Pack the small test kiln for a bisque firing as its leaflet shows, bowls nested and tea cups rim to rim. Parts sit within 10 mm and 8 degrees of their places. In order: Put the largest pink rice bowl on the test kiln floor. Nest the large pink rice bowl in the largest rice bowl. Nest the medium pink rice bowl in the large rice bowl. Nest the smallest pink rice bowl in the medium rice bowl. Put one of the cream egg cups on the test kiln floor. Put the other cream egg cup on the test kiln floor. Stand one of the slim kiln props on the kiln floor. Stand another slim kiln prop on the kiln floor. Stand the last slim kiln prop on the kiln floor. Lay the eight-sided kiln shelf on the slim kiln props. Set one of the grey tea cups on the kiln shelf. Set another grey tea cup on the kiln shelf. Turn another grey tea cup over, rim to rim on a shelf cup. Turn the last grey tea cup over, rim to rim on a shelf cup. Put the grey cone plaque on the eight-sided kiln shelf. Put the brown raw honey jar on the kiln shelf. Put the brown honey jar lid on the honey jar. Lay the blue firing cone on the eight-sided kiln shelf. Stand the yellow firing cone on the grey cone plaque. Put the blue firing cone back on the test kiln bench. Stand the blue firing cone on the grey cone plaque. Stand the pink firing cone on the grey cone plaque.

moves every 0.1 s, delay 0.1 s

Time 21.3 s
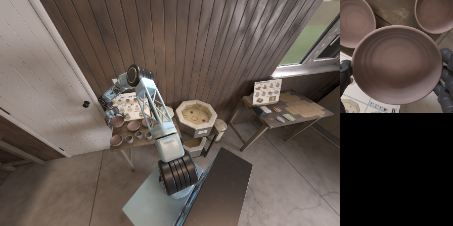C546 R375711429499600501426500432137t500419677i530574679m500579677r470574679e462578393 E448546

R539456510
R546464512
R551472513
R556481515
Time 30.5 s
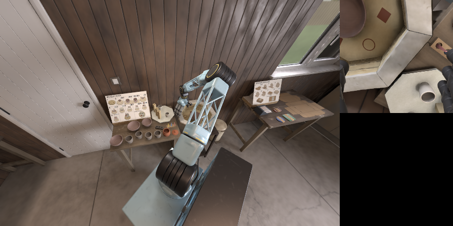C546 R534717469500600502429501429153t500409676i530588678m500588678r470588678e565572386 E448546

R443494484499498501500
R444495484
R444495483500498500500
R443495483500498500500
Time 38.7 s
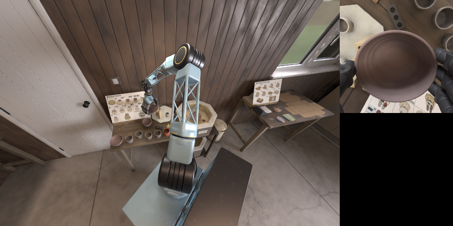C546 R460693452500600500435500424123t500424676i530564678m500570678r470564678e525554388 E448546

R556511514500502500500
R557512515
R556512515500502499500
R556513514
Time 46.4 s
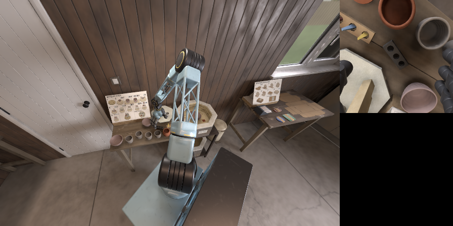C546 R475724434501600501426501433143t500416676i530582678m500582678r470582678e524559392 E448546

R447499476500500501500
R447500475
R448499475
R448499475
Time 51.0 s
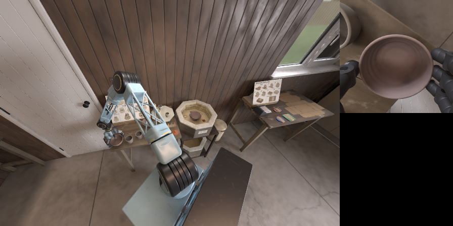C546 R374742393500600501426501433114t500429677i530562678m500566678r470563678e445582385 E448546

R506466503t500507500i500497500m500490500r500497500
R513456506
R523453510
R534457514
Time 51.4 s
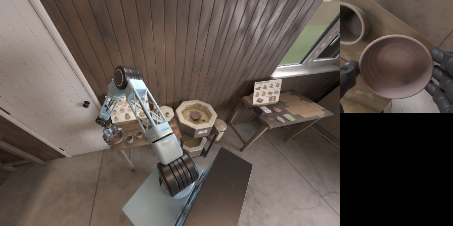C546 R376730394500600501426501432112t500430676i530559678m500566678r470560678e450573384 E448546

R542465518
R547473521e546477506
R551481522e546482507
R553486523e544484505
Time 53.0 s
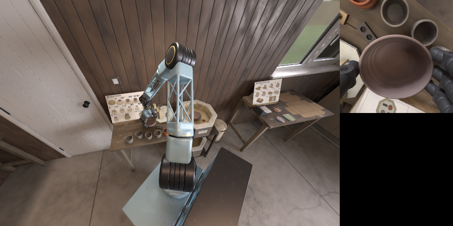C546 R457712430500600500426500432112t500430676i530559678m500565678r470560678e516552388 E448546

R554501523e541507499
R554501523e541508498
R555502523e538508497
R554502524
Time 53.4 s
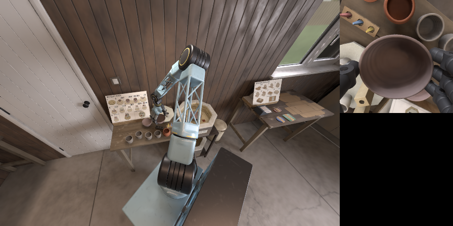C546 R480713439500600500426500432112t500430676i530559678m500565678r470560678e532555387 E448546

R553501523
R554501523
R554502523
R554502523
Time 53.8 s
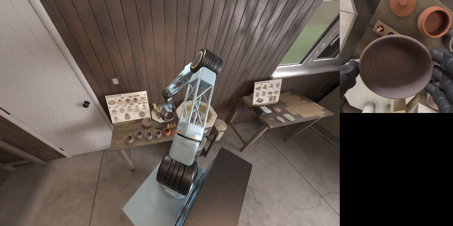C546 R502714449500600500426500432112t500430676i530559678m500565678r470560678e547559386 E448546

R554502523
R554502523
R554502523
R554502523
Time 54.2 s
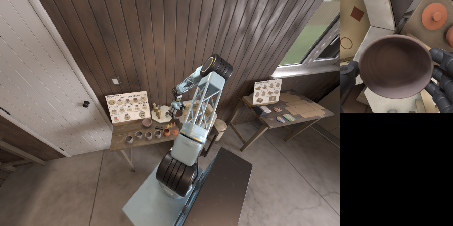C546 R524715458500600500426500432112t500430676i530559678m500565678r470560678e560565384 E448546

R554503524
R554504524
R553506523
R553506523
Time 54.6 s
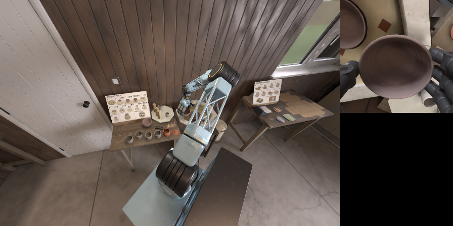C546 R546717468500600500426500432112t500430676i530559678m500565678r470560678e571573383 E448546

R553509522
R552511522501501499500
R549516520
R542520519
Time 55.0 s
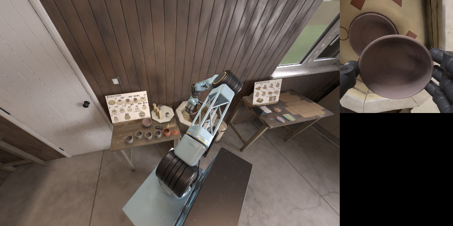C546 R567721477500600500426499433112t500430676i530559678m500565678r470560678e579585383 E448546

R528522513
R515519507
R505511502
hold
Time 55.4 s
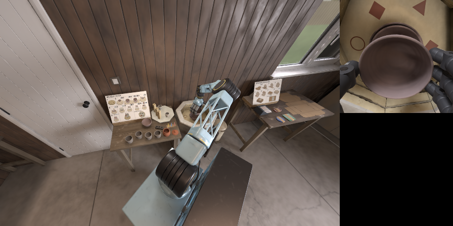C546 R580729483500600500426500433112t500430676i530559678m500565678r470560678e582597385 E448546

hold
hold
hold
R498509501
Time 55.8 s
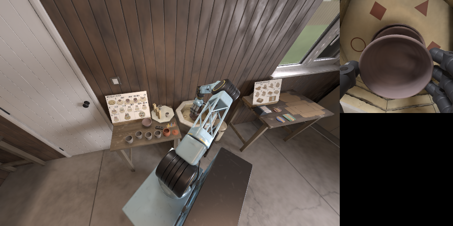C546 R581730483500600500426501433112t500430676i530559678m500565678r470560678e582597386 E448546

R497519501
R498529501
R500529501
R500525499
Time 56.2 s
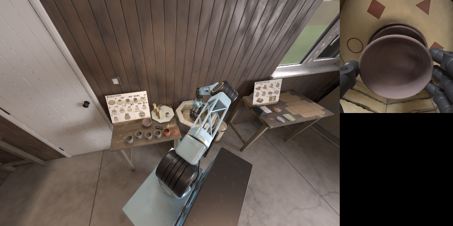C546 R580737483500600500426501433112t500430676i530559678m500565678r470560678e582602388 E448546

R500516500
R500507500
hold
R499500499
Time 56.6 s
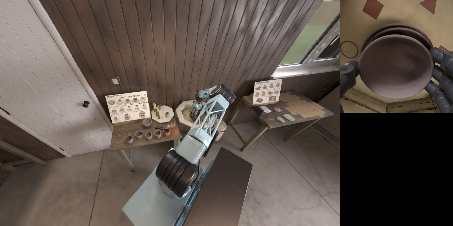C546 R580744484500600500426501433112t500430676i530559678m500565678r470560678e581608389 E448546

hold
hold
hold
Rt500504501i500500499m500496501r500499500
Rt500501500i500500501m500500501r500500501
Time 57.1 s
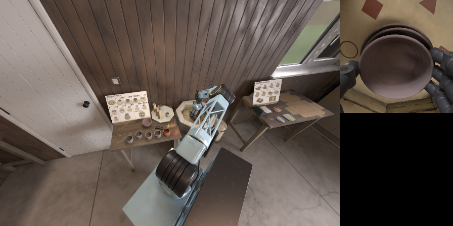C546 R580745483500600501426501433113t500430676i530559678m500565678r470560678e581608389 E448546

Rt500499500i500501500m500501500r500501500
Ri500501500r500501500
Rt500499500i500501500m500500499r500501500
Rt500498500i500502500m500501500r500502500
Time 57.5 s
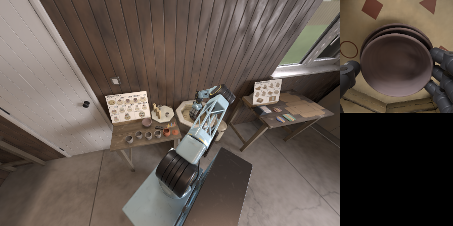C546 R580745483500600501426501433115t500429676i530560678m500567678r470561678e581608389 E448546

Rt500495500i500505500m500505500r500505500
Rt500493500i500512500m500509501r500511500
Rt500491500i500514500m500510500r500513500
Rt500495500m500506500
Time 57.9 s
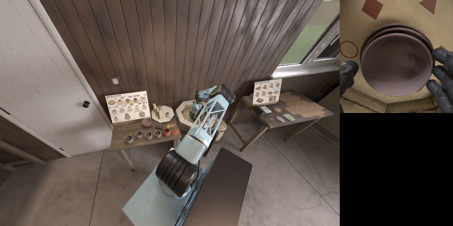C546 R580745483500600501426501433127t500424676i530568679m500574678r470569679e581608389 E448546

Rt500499500i500506499m500501500
hold
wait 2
R498493499
R495480498
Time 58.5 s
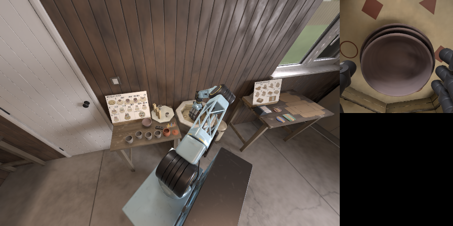C546 R580745483500600501426501433132t500421676i530576678m500577678r470576679e581608389 E448546

R485469496
R470464492
R457467488
R450471487
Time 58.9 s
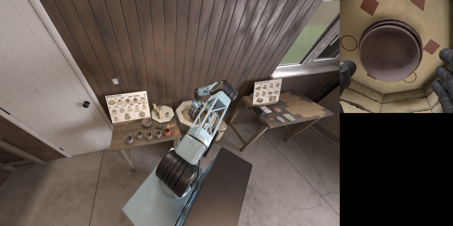C546 R574735482501600501426501433132t500421676i530576678m500577678r470576679e580597388 E448546

R448475486
R447478486499499501500
R447480485
R446481485
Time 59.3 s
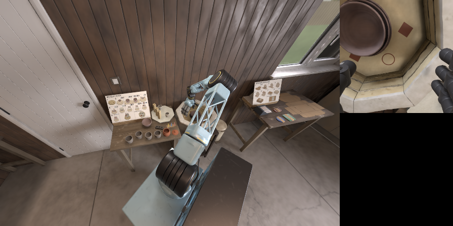C546 R553724476501600501426501433132t500421676i530576678m500577678r470576679e572583387 E448546

R445482485
R445483485
R446484485
R446485485
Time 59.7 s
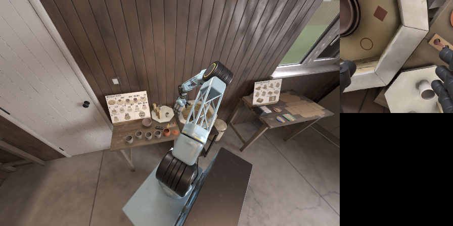C546 R531716470501600501426501432132t500421676i530576678m500577678r470576679e562572387 E448546

R445485484
R445484484
R445485484
R444485485
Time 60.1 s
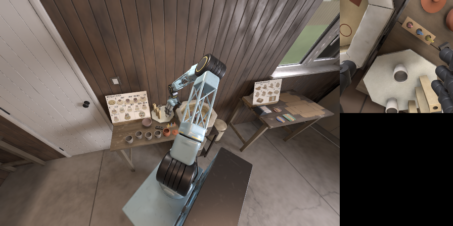C546 R509710464501600501426501432132t500421676i530576678m500577678r470576679e551564388 E448546

R444487485
R444488485
R444491484e472494503
R444494485
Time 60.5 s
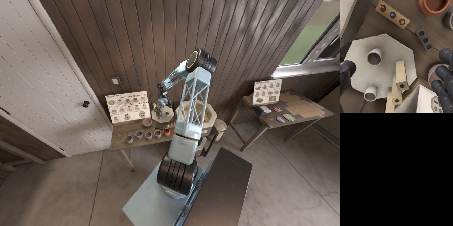C546 R487705457501600500426501433132t500421676i530576678m500577678r470576679e538558388 E448546

R444499484
R444504484
R445512485
R449522486
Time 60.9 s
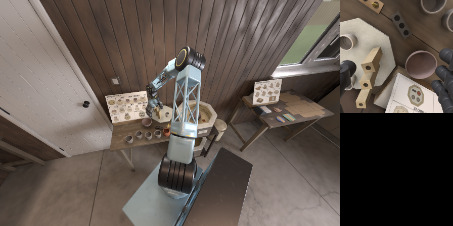C546 R464704451501600500426501432132t500421676i530576678m500577678r470576679e524557391 E448546

R457533488
R468542491
R481543495
R490537498
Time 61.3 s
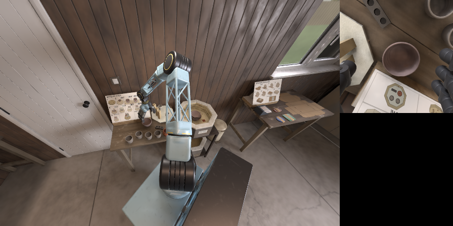C546 R446716446501600500426501432132t500421676i530576678m500577678r470576679e510565397 E448546

R496524498
hold
hold
R501499501
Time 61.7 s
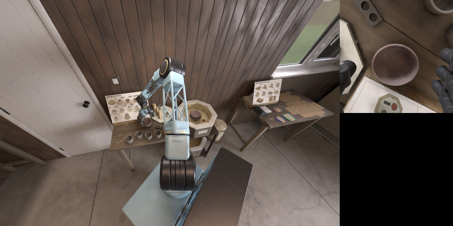C546 R443727445501600500426500432132t500421676i530576678m500577678r470576679e505572400 E448546

R502500501
R499505503t500505500i500496500m500496500r500498499
R495512506i500495500m500495500r500496499
R491522510m500495500
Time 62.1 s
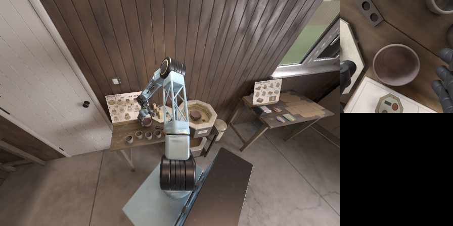C546 R443727446500600500426501432131t500422676i530576678m500576678r470575678e506572401 E448546

R490528511t500503501i500498501m500499501r500500501
R492528508t500509502i500496501m500497501r500497501
R495522504t500501500i500499500m500499500r500499500
R499514501t500501500i500498500r500498500
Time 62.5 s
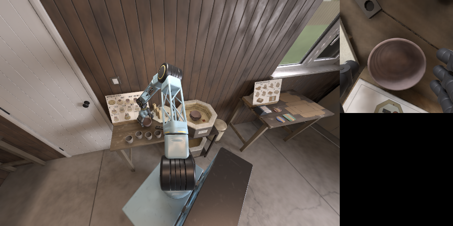C546 R440738450501600500426500432122t500427676i530571678m500572679r470573678e502582404 E448546

Rt500505500i500496500m500496500r500495500
Rt500498500i500501500m500501500r500501500
Rm500501500r500501500
Rt500496499
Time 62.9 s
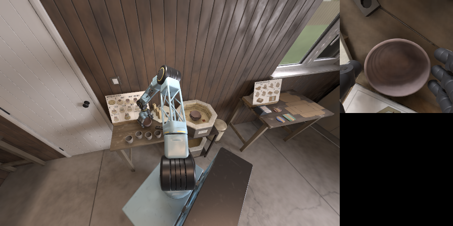C546 R439741450501600500426500432116t500430677i530568678m500569678r470569678e500584405 E448546

Rt500502499i500496500m500497500r500496500
Rt500507500i500492500m500493500r500492500
Rt500510500i500489500m500490500r500489500
Rt500510500i500489500m500489500r500489500
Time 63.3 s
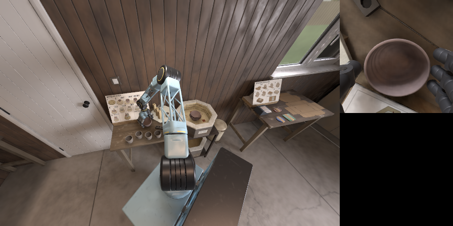C546 R439741450501600500426501432112t500431676i530565678m500566678r470565678e500584406 E448546

Ri500489500m500489500r500489500
Rt500497500i500495500m500502500r500496500
Rt500493500i500495500r500496500
Rt500499500i500500499m500499500r500500499
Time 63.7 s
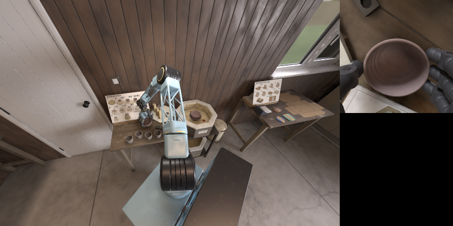C546 R439741450501600500426501432105t500435676i530555678m500562678r470556678e500584406 E448546

Rt500504500i500499500m500496500r500498500
R500500500t500509500i500499500m500494500r500497500
Rt500510500i500496500m500493500r500495500
Ri500495500m500493500r500494500
Rt500508500m500492500r500494500
hold
R500495500
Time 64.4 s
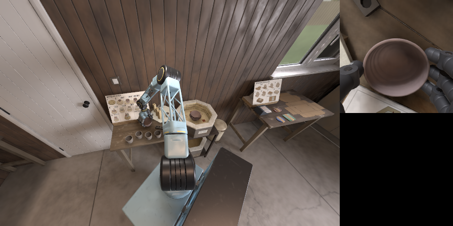C546 R439741450501600500426501432101t500436676i530552678m500560678r470554678e500584406 E448546

R500487500
R501474500
R502461500
R505451501500499500500
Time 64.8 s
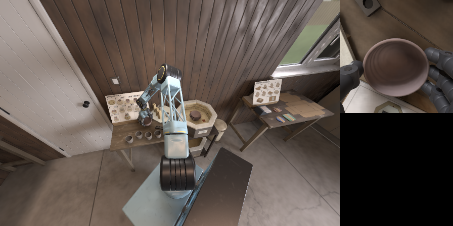C546 R439736450500600500426501432101t500436676i530552678m500560678r470553678e502581404 E448546

R509445502
R514445503500498500500
R520446504499497500500
R528451506499495500500
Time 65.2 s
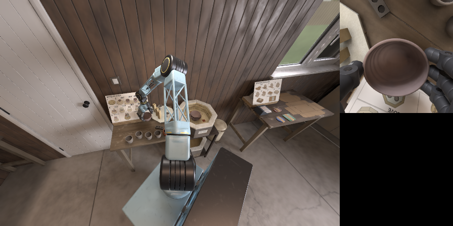C546 R443715451500600501427501431101t500436676i530551678m500560678r470553678e509567398 E448546

R537457509499494500500
R544466511500493500500
R550475512500493500500e540490488
R553486512500492500500
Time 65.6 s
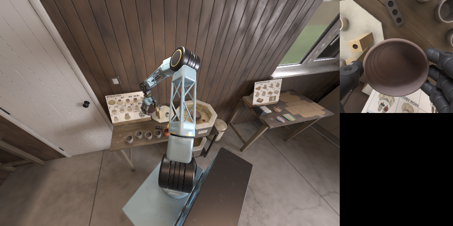C546 R456698454500600501433500425101t500436676i530551678m500560678r470553678e522557391 E448546

R556495513499491499500
R556501514499491499500
R555506514500492500500
R555511513500492500500
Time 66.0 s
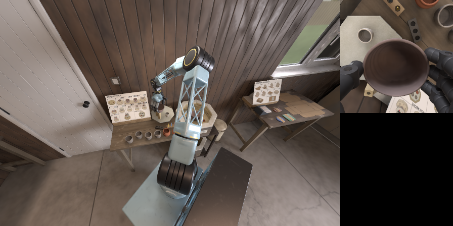C546 R479694459500600500443500418101t500436676i530551678m500560678r470553678e538557387 E448546

R555514512500492499500
R554516512500492499500
R553517512500492499500
R554517513501492500500
